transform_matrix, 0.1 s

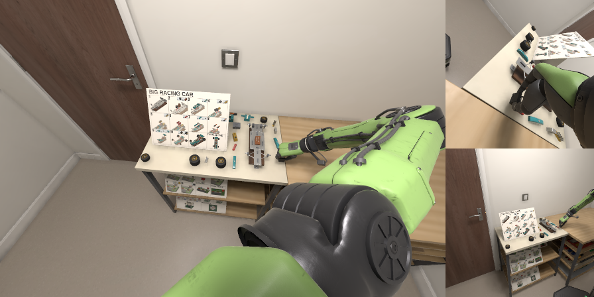R 293 -561 54, 17 -18 -97, 71 70 -1, 13, tips 15 26 124, 15 63 125, 7 45 63, -10 42 56. Base. Head -38 52. Camera 109 -47 726, 48 -38 -79, -61 -79 0
matrix: -0.679 0.714 0.170 0.293 0.690 0.700 -0.183 -0.561 -0.249 -0.007 -0.968 0.054; gripper: 0.013; thumb: 0.015 0.026 0.124; index: 0.015 0.063 0.125; middle: 0.007 0.045 0.063; ring: -0.010 0.042 0.056
base: 0.000 0.000 0.000
head: -0.662 0.909

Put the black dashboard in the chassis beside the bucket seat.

matrix: -0.668 0.723 0.175 0.306 0.687 0.690 -0.229 -0.572 -0.286 -0.032 -0.958 0.062; gripper: 0.000; thumb: 0.017 0.047 0.118; index: 0.018 0.045 0.119; ring: -0.010 0.042 0.057
